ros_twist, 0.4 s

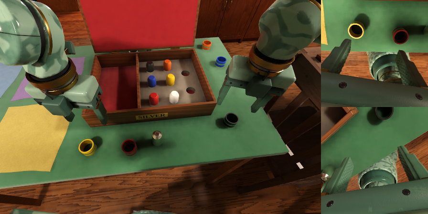R 436 -166 167, 0 0 -100, -19 -98 0, 75. L 356 203 168, 0 1 -100, 0 -100 -1, 75. Base. Head 6 54. Camera 183 7 480, 58 6 -81, 10 -100 0

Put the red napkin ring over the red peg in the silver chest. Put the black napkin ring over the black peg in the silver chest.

right_twist: {linear: {x: 0.078, y: -0.087, z: -0.112}, angular: {x: 0.01, y: 0.00, z: -0.38}}
right_gripper: {position: 0.075}
left_twist: {linear: {x: -0.009, y: -0.140, z: -0.107}, angular: {x: 0.01, y: -0.01, z: 0.01}}
left_gripper: {position: 0.075}
cmd_vel: {linear: {x: 0.000, y: 0.000}, angular: {z: 0.000}}
head: {pan: 0.00, tilt: 0.00}
